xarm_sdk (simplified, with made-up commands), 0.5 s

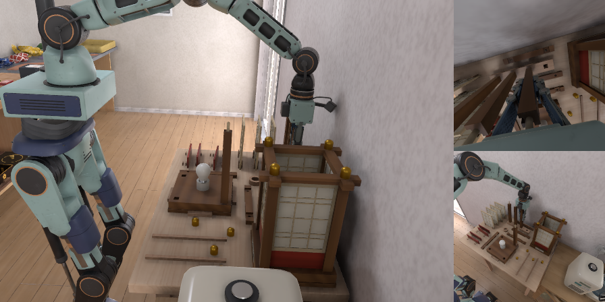R 673 -43 157, 0 0 -100, -1 -100 0, 21. Base. Camera 473 -1001 601, 0 91 -41, 100 2 4
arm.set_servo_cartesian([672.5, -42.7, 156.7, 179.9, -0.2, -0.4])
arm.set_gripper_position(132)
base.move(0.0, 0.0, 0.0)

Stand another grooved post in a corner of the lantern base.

arm.set_servo_cartesian([672.0, -42.4, 174.7, 179.9, -0.2, -0.4])
arm.set_gripper_position(57)
base.move(-0.1, 0.0, 0.0)
